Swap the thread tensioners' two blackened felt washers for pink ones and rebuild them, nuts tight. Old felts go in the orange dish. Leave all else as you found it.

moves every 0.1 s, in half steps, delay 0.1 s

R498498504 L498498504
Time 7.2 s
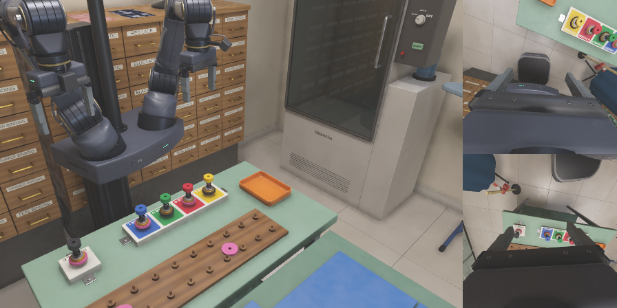C530 R404589437500600500555500584110e356538498 L476594497500600500445500416110e455543572

B505500500
B517500500
B533500500
B546500500
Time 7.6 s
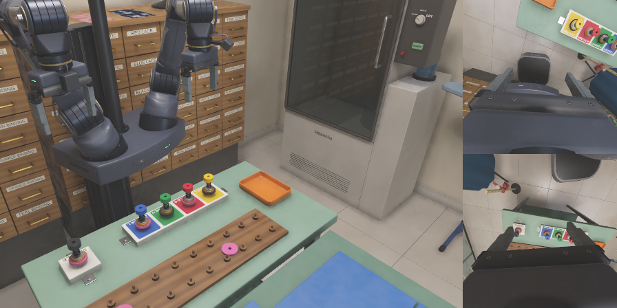C530 R407588435500600500555500584110e358538496 L478593495500600500445500416110e457543571

B552500500
B551500500
B542500500
R496496505 L496496505 B528500500
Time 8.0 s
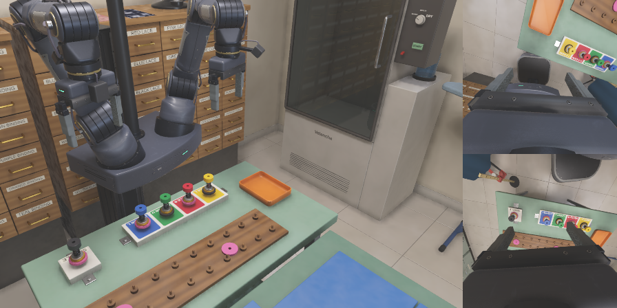C530 R427589422500600501555500584110e376538485 L498594482500600500446500416110e475543559

B512500500
hold
hold
hold
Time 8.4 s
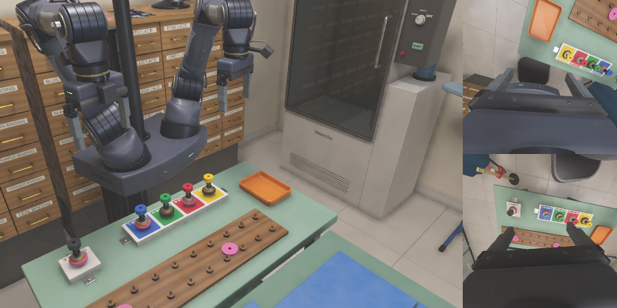C530 R430589420500600500555500584110e382538481 L501593480500600500445500416110e481542556

hold
hold
hold
hold
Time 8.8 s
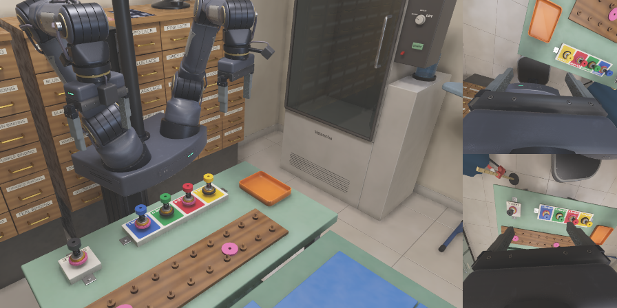C530 R430589420500600500555500584110e382538481 L502594480500600500445500416110e481543555

R510516507500540500460 L511488520
R523534512500580500460 L525480542
R528542517500598500460 L541484564
R528544517500602500500 L551492582
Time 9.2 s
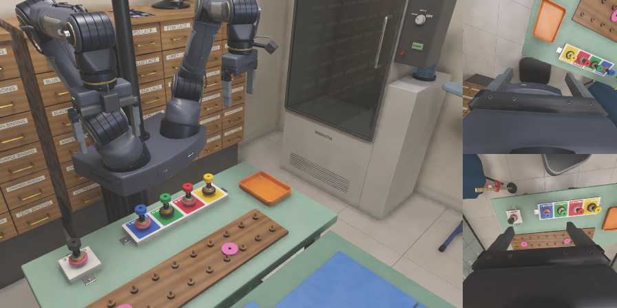C530 R434594421500600500582500557103e382538480 L505591486500600500445500416110e481542558

R528542515500602500460 L555496588
R528544515500604500460 L556498591
R528542515498604499470 L557500589
R528544515498604499500 L557498589
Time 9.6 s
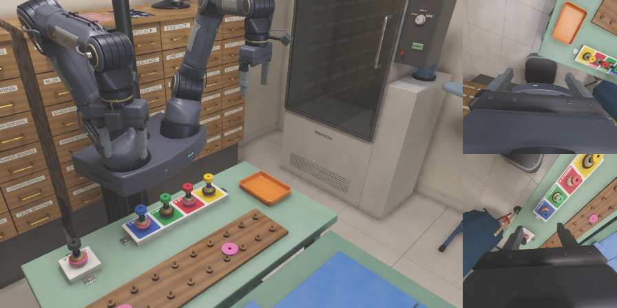C530 R440604424500600500599500483069e384538479 L517591504500600500445500416110e483539573

R528544517500604500500 L555498588
R528544517500604500500 L555500588
R528542515498604499500 L555502588
R527542512498604499500 L549504581
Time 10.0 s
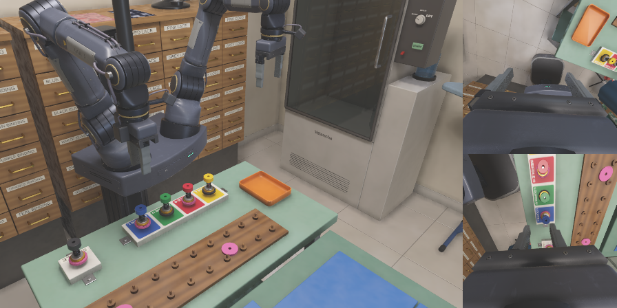C530 R446614427500600500558500419040e386538476 L530591523500600500445500416110e484538585

R527542514500604500500 L540510564
R527542514501600498500 L529516548
R516526509499564497500 L514512524
R505512504498530499500 L503502508
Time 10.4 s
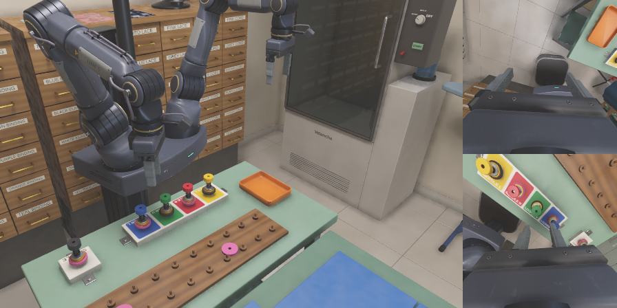C530 R452623429500600500490500401040e391539472 L538594535500600500445500416110e483538591

R501504503500516500500
R501502503500512500500
R503502503500510500500
R503504503500510500500
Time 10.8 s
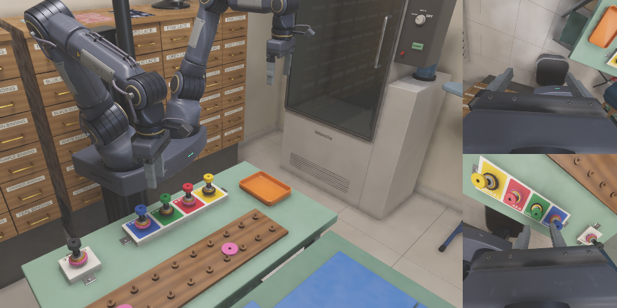C530 R453624430500600500477500403040e391539471 L538594536500600500445500416110e483538592

R502504501500512500500
R501504503500512500500
R501504503500512500500
R501504503500512500500
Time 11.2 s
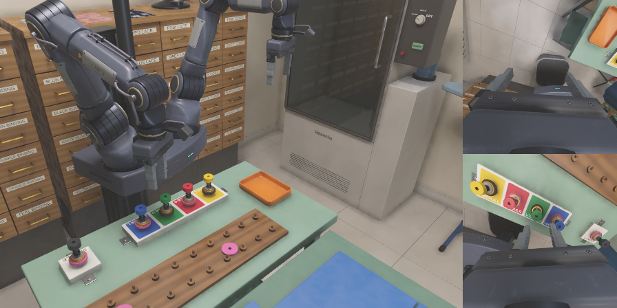C530 R454625430500600500469500405040e392539470 L538594536500600500445500416110e483538592

R501504503500512500500
R503504503500512500500
R503504503498510499500
R501504503498510499500e510496507
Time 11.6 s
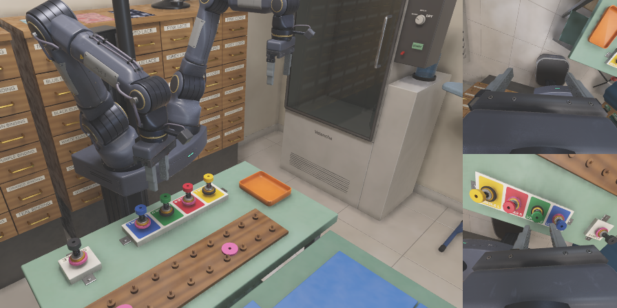C530 R454627430500600500460500408040e393540470 L538594536500600500445500416110e483538592

R502506505500512500500e518494513
R504506506502512501500e528492517
R501504503500512500500e529490524
R502504501500514500500e535488531
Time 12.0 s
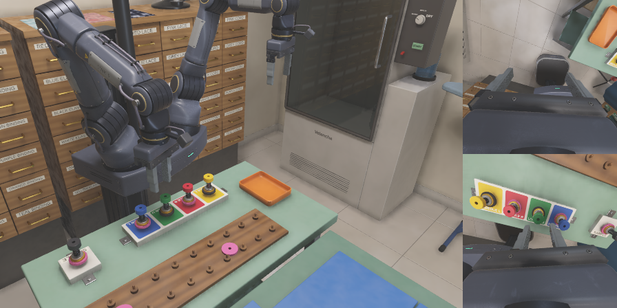C530 R455628431499600501453500412040e396538472 L538594536500600500445500416110e483538592

R501506503500520500500e544488535
R502508501498522499500e547490536
R501508503498522499500e545494536
R501508503500522500500e547496532
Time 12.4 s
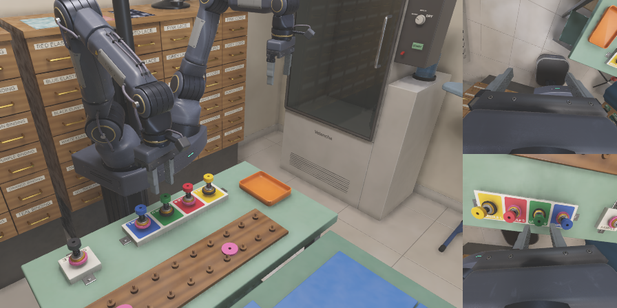C530 R456630431500600500440500420040e405536479 L538594536500600500445500416110e483538592

R501510503500524500500e550498531
R501510503500524500500e550500531
R501510503500522500500e548504530
R500506500500514500500e535504520
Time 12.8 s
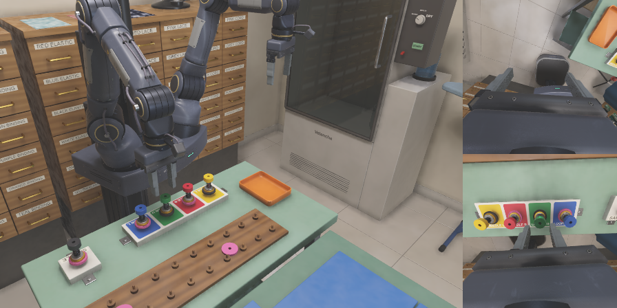C530 R457632432500600500427500431040e415536486 L538594536500600500445500416110e483538592

R500502500500506500500
hold
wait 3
R497498503
L497498503
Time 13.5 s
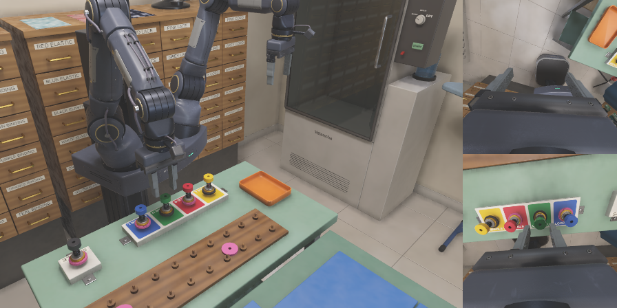C530 R457633431500600500424500435040e419536489 L538594536500600500445500416110e483538592

R497498503
hold
hold
R501506498
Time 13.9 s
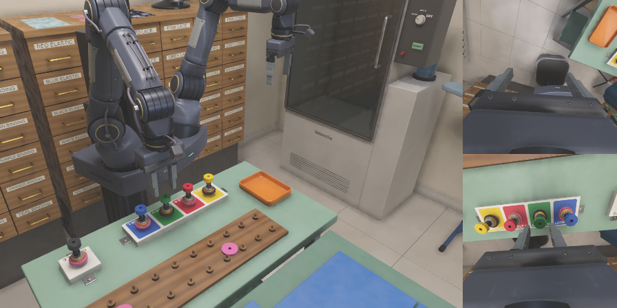C530 R457633432500600500424500435040e419536489 L538593536500600500445500416110e483538592

R502516496498500499500e527506503
R502528496e541510507
R500534500e543512506
R497524501
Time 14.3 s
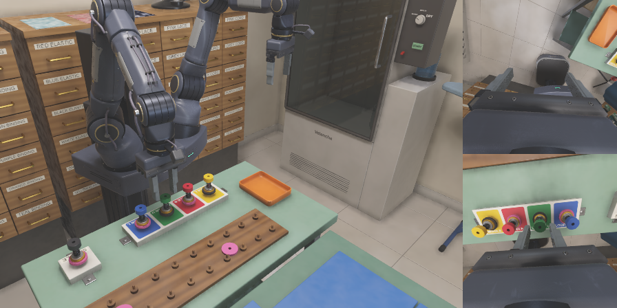C530 R457636431500600500424500435040e424537490 L538594536500600500445500416110e483538592

R497508501
hold
R499498502500500500460
hold
hold
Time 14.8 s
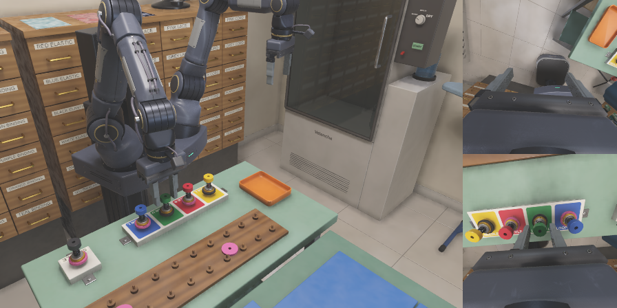C530 R457640431500600500424500435040e427538490 L538593536500600500445500416110e483538592

hold
hold
hold
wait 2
R499498502500454500500e501500498
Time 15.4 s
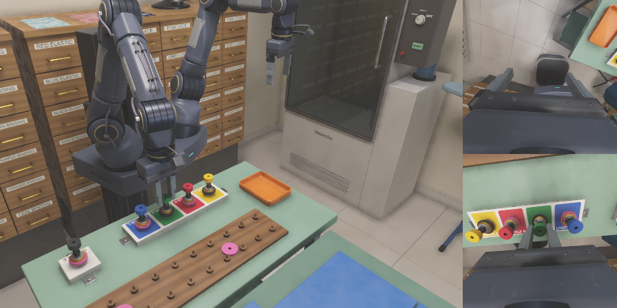C530 R457640431500600500424500435027e427538490 L538594536500600500445500416110e483538592

R499498502500410500500
R499498502500392500500
R499498502500390500500e449494462
R499498502500392500500
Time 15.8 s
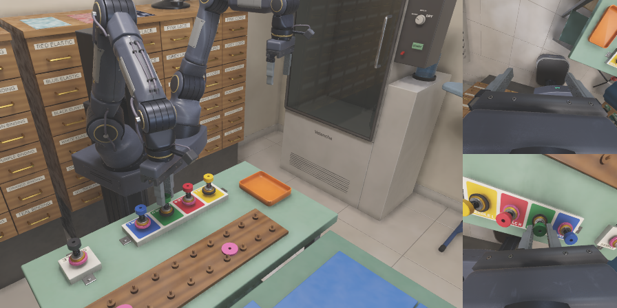C530 R457640431500600500467500405027e423537487 L538593536500600500445500416110e483538592

R499498502500390500500
R499498502500392500500
R499498502500392500500
R499498502500392500500
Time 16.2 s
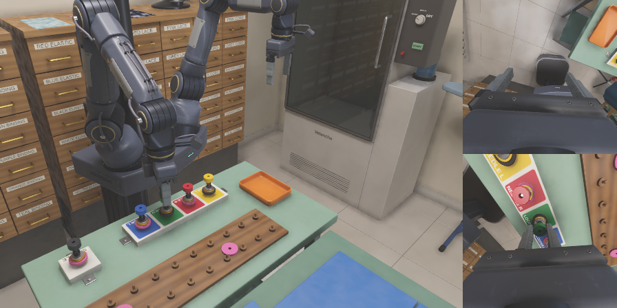C530 R457640431500600499546500411027e414537480 L538594536500600500445500416110e483538592

R499498502500390500500
R499498502500390500500
R498498504500392500500
R498498504499392502500
